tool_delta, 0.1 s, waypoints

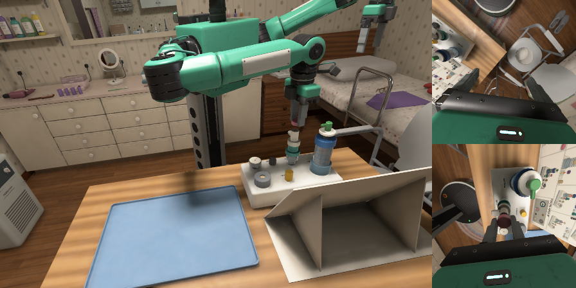R 231 332 641, 0 100 0, 27 0 -96, 30. L 507 165 824, 0 100 0, 78 0 62, 110. Base. Camera 579, -4 53 85, 100 8 0

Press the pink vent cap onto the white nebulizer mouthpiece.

R499500501500499500488 L500500500500500500500 B500500500
